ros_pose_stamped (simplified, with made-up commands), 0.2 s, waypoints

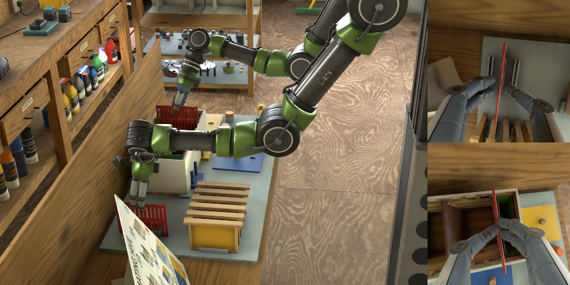R 657 -277 188, 36 -15 -92, -6 -99 14, 0, tips 0 -8 145, 12 7 146, -12 8 146. L 660 199 126, 16 11 -98, 1 -99 -11, 13, tips 0 16 145, 12 -14 146, -12 -14 146. Base. Camera 196 1521 1089, 16 -85 -49, -99 -16 -4
right_pose: {position: {x: 0.6574, y: -0.2774, z: 0.1876}, orientation: {x: 0.979, y: -0.016, z: 0.186, w: 0.075}}
right_gripper: {position: 0.0000}
right_thumb: {thumb_x: 0.0000, thumb_y: -0.0077, thumb_z: 0.1445}
right_index: {index_x: 0.0115, index_y: 0.0071, index_z: 0.1463}
right_middle: {middle_x: -0.0115, middle_y: 0.0081, middle_z: 0.1460}
left_pose: {position: {x: 0.6605, y: 0.1987, z: 0.1261}, orientation: {x: -0.995, y: -0.003, z: -0.078, w: 0.056}}
left_gripper: {position: 0.0130}
left_thumb: {thumb_x: 0.0000, thumb_y: 0.0158, thumb_z: 0.1451}
left_index: {index_x: 0.0115, index_y: -0.0143, index_z: 0.1463}
left_middle: {middle_x: -0.0115, middle_y: -0.0143, middle_z: 0.1463}
base: {forward: 0.0000, left: 0.0000, turn_left: 0.000}

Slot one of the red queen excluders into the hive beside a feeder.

right_pose: {position: {x: 0.6564, y: -0.2771, z: 0.1616}, orientation: {x: 0.979, y: -0.017, z: 0.187, w: 0.075}}
right_thumb: {thumb_x: 0.0000, thumb_y: 0.0050, thumb_z: 0.1386}
right_index: {index_x: 0.0115, index_y: -0.0039, index_z: 0.1413}
right_middle: {middle_x: -0.0115, middle_y: -0.0014, middle_z: 0.1418}
left_pose: {position: {x: 0.6608, y: 0.1987, z: 0.1260}, orientation: {x: -0.995, y: -0.003, z: -0.078, w: 0.056}}
left_gripper: {position: 0.0128}
left_thumb: {thumb_x: 0.0000, thumb_y: 0.0159, thumb_z: 0.1451}
left_index: {index_x: 0.0115, index_y: -0.0149, index_z: 0.1464}
left_middle: {middle_x: -0.0115, middle_y: -0.0144, middle_z: 0.1462}
base: {forward: 0.0000, left: 0.0001, turn_left: 0.000}
